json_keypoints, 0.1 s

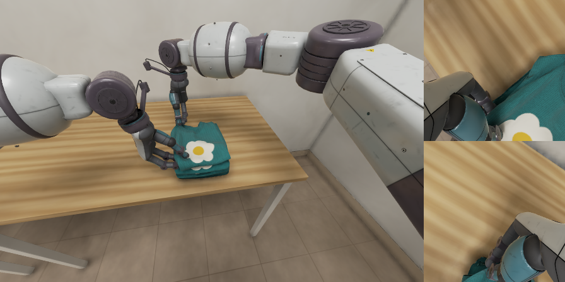R 789 33 898, -64 5 -77, 76 -9 -64, 0, tips 21 49 153, 31 63 155, 6 53 150. L 585 30 893, -6 -78 -62, -5 -62 79, 5, tips 21 -46 153, 30 -71 154, 6 -71 154. Base. Head -10 42. Camera 257 -15 1247, 73 -13 -67, -17 -98 0
{"right": {"points": [864.8, 27.0, 990.2, 780.9, 34.0, 904.1, 796.2, 32.1, 891.4], "thumb": [20.9, 49.2, 153.3], "index": [30.6, 63.3, 155.1], "middle": [5.6, 53.0, 150.3]}, "left": {"points": [592.6, 124.4, 967.1, 584.5, 22.6, 902.8, 585.7, 37.9, 883.3], "thumb": [21.3, -45.7, 153.1], "index": [29.8, -70.9, 154.4], "middle": [5.7, -71.0, 154.2]}, "base": [0.0, 0.0, 0.000], "head": [-0.174, 0.733]}

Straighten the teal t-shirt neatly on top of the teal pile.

{"right": {"points": [865.1, 27.1, 990.2, 781.2, 34.0, 904.1, 796.5, 32.2, 891.4], "thumb": [25.9, 82.9, 138.3], "index": [28.1, 38.3, 143.2], "middle": [6.5, 49.9, 148.7]}, "left": {"points": [592.3, 128.5, 966.1, 584.2, 26.9, 901.6, 585.4, 41.9, 882.5], "thumb": [20.3, -46.0, 153.1], "index": [29.8, -71.1, 154.3], "middle": [5.6, -71.6, 154.3]}}
